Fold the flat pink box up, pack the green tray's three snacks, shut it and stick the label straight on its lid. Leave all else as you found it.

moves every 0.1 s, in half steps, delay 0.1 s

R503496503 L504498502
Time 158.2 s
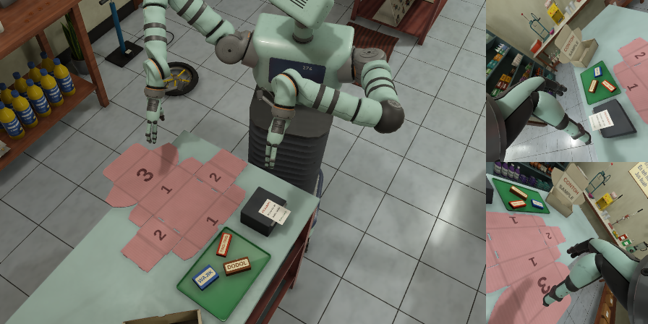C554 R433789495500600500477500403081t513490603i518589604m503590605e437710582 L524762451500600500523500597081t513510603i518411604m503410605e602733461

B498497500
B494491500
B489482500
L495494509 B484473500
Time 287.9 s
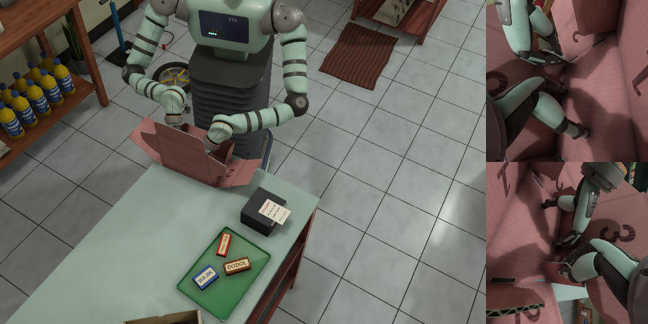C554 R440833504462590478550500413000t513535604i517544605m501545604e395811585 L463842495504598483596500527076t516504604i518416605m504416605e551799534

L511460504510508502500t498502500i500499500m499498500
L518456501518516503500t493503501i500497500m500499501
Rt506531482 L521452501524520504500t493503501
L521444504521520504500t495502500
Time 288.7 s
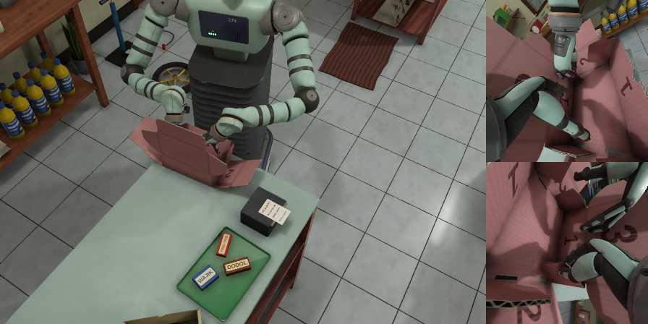C554 R440833504462590477550499414000t513535604i517544605m501544604e395811585 L472819498500600500599500512081t513507604i518414605m503414605e563784529

L540470514
hold
hold
L498498501
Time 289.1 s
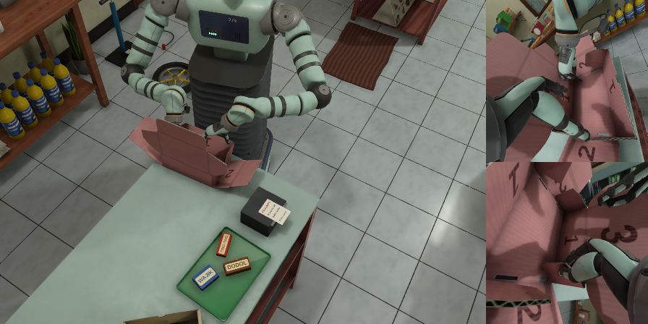C554 R440833504462590477550499414000t512535604i517544605m501544604e395811585 L479814500500600500599500512081t513507604i518414605m503414605e568782529

R494508502 L507498499
R494506502 L542498482498494504500
R497504503 L578498463498486510500
L597500458497482513500
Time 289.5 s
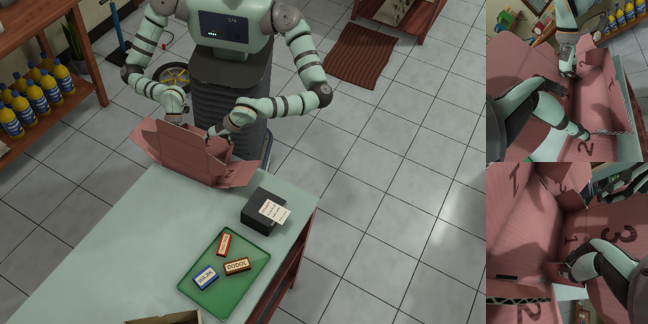C554 R439833504462590477550499414000t512535604i517544605m501544604e395811585 L487814496496600499598504517081t513507604i518414605m503414605e576782533

L601500457497482513500
L598498456496482511500
R497504503 L596500456496482511500
Rt506531481i499476485m503489494 L596500456496482511500
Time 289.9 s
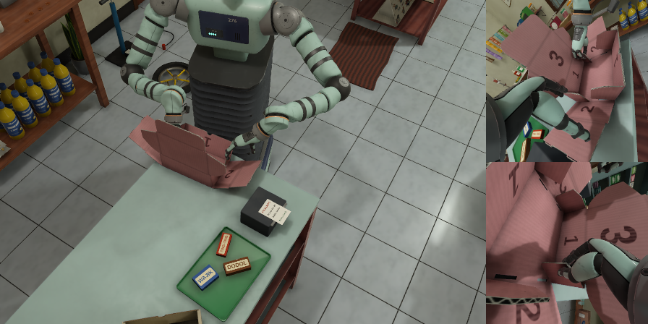C554 R439833504462590477550500414000t512535604i517544605m501544604e395811585 L510814486487599496594514530081t513507604i518414605m503414605e590782542

L594504457498484510500
L585524459498494507500e515522524
Rm502490495 L569548465498506504500
L536566478498514501500
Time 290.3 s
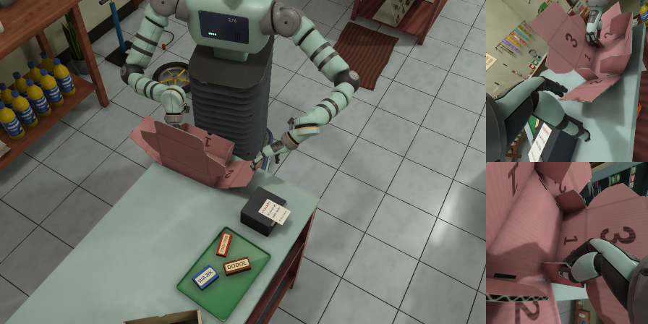C554 R439833504462590477550500413000t512535604i517543605m503544604e395811585 L527818477481598493591520535081t513507604i518414605m503414605e595786548

Ri499477486m500491496 L501568494498516501500
Rm497493497 L470538514
L452500526
Rm499491496 L450472527
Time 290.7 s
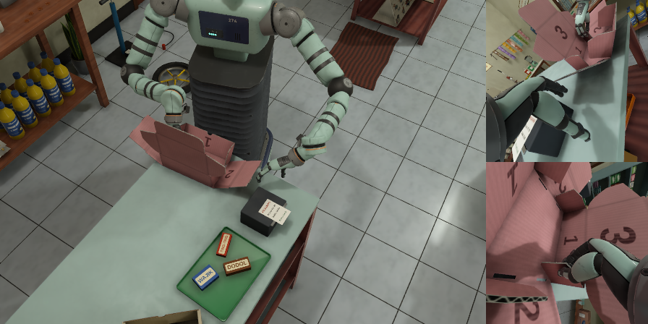C554 R439833504462590477550500413000t512535604i517544605m504545605e395811585 L526829477479598494594521527081t513507604i518414605m503414605e591792548

R497506503503500500500 L453458525
Rm500490495 L458458531498496507500
L460466540495490517500
L460474546494486521500
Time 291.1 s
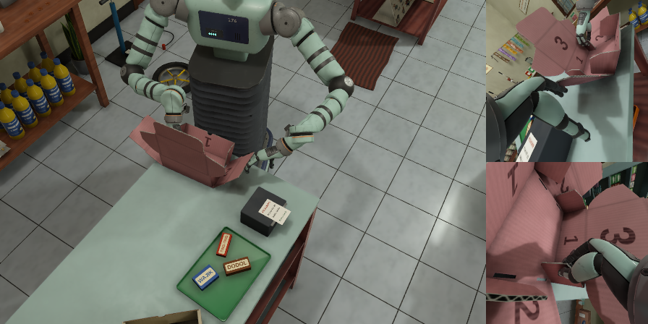C554 R439833504462590478550500413000t512535604i517543605m502545605e395811584 L516822483476597492592525530081t513507604i518414605m503414605e593791549

Rm503489494 L458480547492482522500
L455486547490480523500
L451490547492480522500
Rm497492496 L449496549492480519500
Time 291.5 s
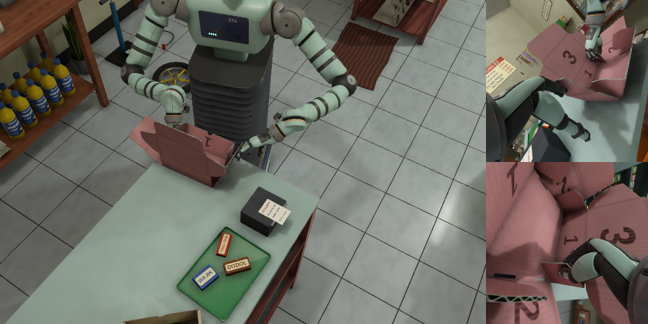C554 R439832504462590478550500413000t512534604i517543605m508544605e395811585 L506818493463591482582542540081t513507604i517414605m503414605e596797558

L453500543490480516500
L472498525493486511500i501500500
Rt507531481m499490495
L497498500
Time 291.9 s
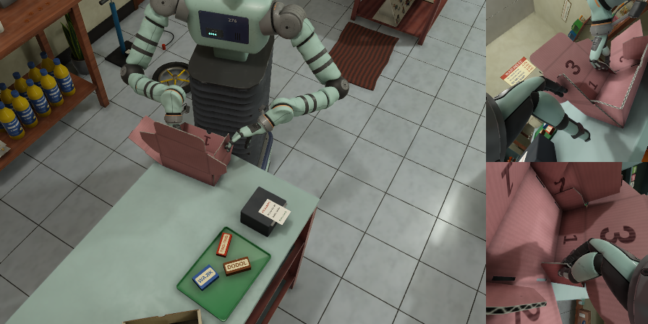C554 R439833504462590478550500413000t512535604i517543605m504545605e395811584 L498818500456586472571552547081t513507604i517415606m503414605e592807564

Li501499499
R497506503t508532481m502489494 L498498501
hold
L497498503i500499500
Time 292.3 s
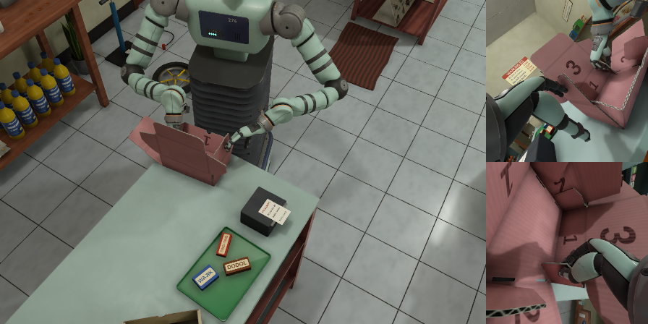C554 R439833504462590478550500414000t511535604i517543605m501544605e395811584 L498818499456586472572552547081t513507604i518414605m503414605e592807564

L495498504i500499500
Li500499500
hold
hold
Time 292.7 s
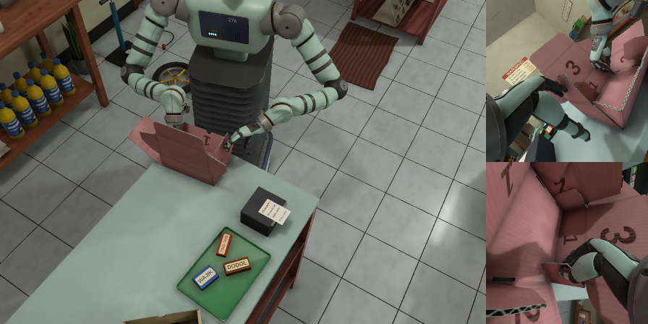C554 R439833504462590478550500414000t511535604i517543605m501544605e395811584 L498818500456586472572552547081t513507604i518414605m503414605e592807564

R497506503 L493500508500496500500t500503499i501496499m500497500
R497508503 L490502513500492500500t500502500m500498500
Rm503488493 L489504514499490498500t500506497i500492497m500493498
L489504514499488498500t500502500i500496499m500498500
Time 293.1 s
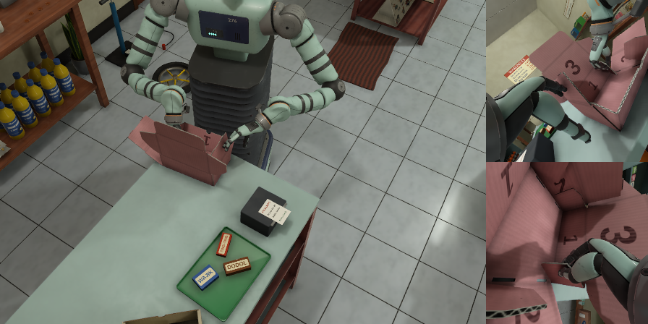C554 R439833504462590478550500413000t512535604i517543605m504544605e395811585 L496819502458586469569552551081t513512602i518409603m503409605e589812567

L489504514500488500500t500506497i500491495m500494497
Rm499491495 L489504514498488501500t500501500i501497499m500499500
L489504514498490501500t500506497i501492495m500494496
L490504513500490500500t500501499i502499499m501500500
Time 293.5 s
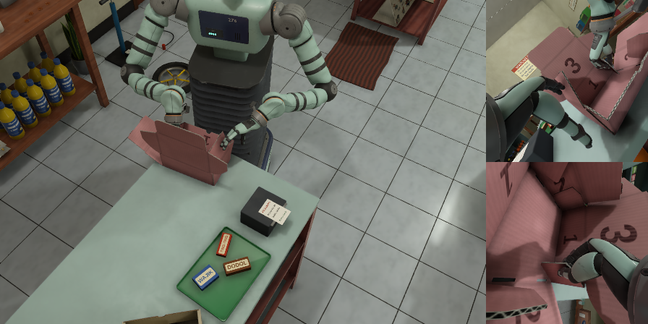C554 R439833504462590478550500413000t512535604i517543605m504544605e395811585 L494820504460585466564552556081t513514602i517403601m503406603e583819572

L489504514500488500500t500506497i502493495m500495497
L487506516500488500500t500502499i502498498m500501500
Rm501490494 L481508515500486500500t500505497i502492492m500495496
L471510515499484498500t500502499i502496496m501500500
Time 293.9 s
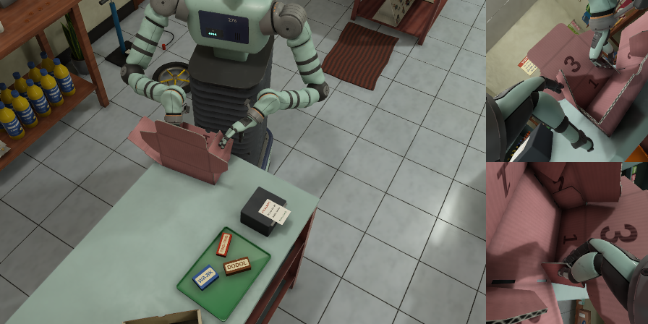C554 R439833504462590478550500413000t512535604i517543605m504544605e395811585 L492822507463585462557553563081t513518600i517400599m503404601e575825579

L469510515497482500500t500504497i502492490m500494496
L470508514498482501500t499502498i502495493m500496498
Rt508532481m498491495 L474504509498488501500t497502498
L480502501496494501500t500499500i501497498m500501501
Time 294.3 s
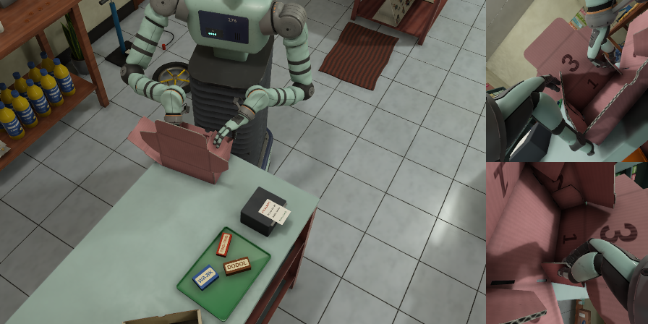C554 R439833504462590478550500413000t513535604i517543605m506544604e395811585 L485824509468584456548555569081t511522597i518393590m504398598e563831587

L483502495494496502500i500505506
L485500494494496502500t502495502i500501503
L491498495497500500500t501486506i500505504m500505501
L495494497500504500500t501492503i500501500m500502500
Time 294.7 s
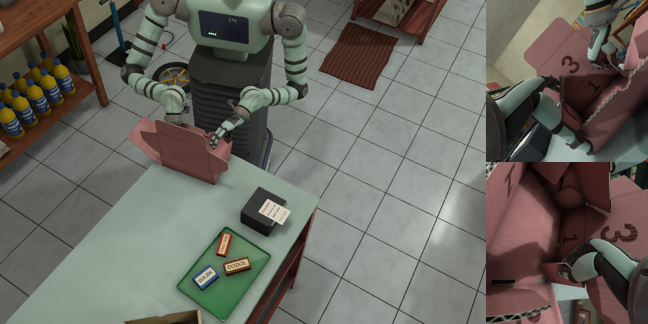C554 R439833504462590478550500413000t513535604i517543605m505544604e395811585 L483824508468582453546557568081t513517599i517394593m504401600e559832588

L496494498502506499500t500498501i501499499m500500499
L496494498502506499500i501498499
L496492498502504499500t500501500i501500500m500499500
L496494498502504499500t500499501i501501501m500501501
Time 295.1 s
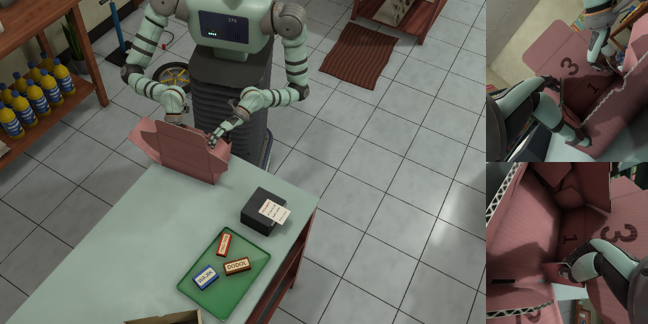C554 R439833504462590478550500413000t513535604i517543605m505544604e395811585 L482823507466583455549556567081t513515600i516394592m504401599e560831585

L496496498500506500500t500497501i501502502m500502501
L496496498500508500500t500495502i501503502m500503501
L496498498500508500500t500494502i501503502
L497498497500508500500t500494502i501503502m500502501
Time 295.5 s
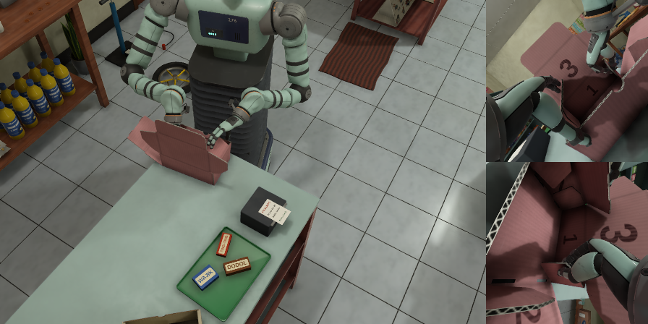C554 R439833504462590478550500413000t513535604i517543605m505544604e395811585 L481823507464583457552556564081t513512602i516396594m503404600e562830581

L499498498t500494502i501503502m500502501
Lt500494502i501503502m500502501
Lt500494501i501504502m500503501
Lt500494501i501504502m500503501
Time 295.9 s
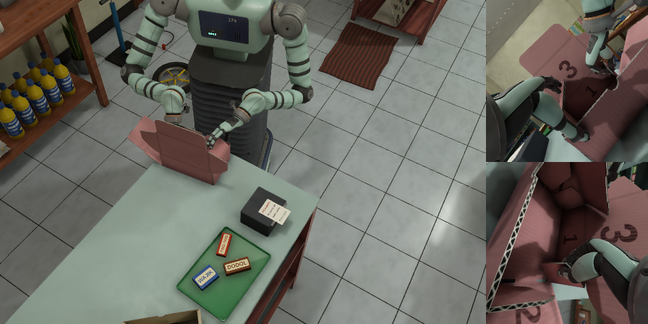C554 R439833504462590478550500413000t513535604i517543605m505544604e395811585 L481823506463583457553556563081t512506603i517398595m503405601e563829580

Lt500494501i501505503m500503502
Lm500503502
Lt500495501i500505503m500503502
Lt500499500i500503502
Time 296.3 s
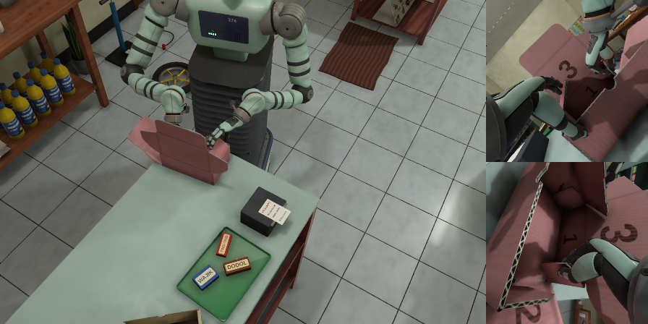C554 R439833504462590478550500413000t513535604i517543605m505544604e395811585 L481823506463583457553556563081t512502604i517402597m503408603e563829580

Lt500505499i501499500m500500501
Li501499500
Rt509532481m499490494 L497500500
R498508501 L496500495505496496500t500507498m501498498
